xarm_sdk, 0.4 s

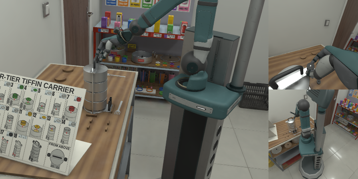R 233 -408 1146, 55 -19 -81, -33 -94 0, 13, tips 15 26 124, 15 65 126, 7 44 74. Base. Camera 1176 459 1620, -74 -51 -45, -59 80 6
arm.set_servo_cartesian([233.1, -407.9, 1146.0, -179.9, -35.6, -19.4])
arm.set_gripper_position(117)
arm.move_thumb(15.1, 25.8, 124.4)
arm.move_index(15.4, 64.5, 125.9)
arm.move_middle(6.7, 43.5, 74.0)
base.move(0.0, 0.0, 0.0)

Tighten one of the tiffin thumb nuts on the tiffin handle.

arm.set_servo_cartesian([233.7, -408.8, 1146.0, -180.1, -32.3, -16.6])
arm.set_gripper_position(0)
arm.move_thumb(17.0, 52.6, 115.4)
arm.move_index(19.4, 39.3, 115.4)
arm.move_middle(6.7, 43.5, 71.0)
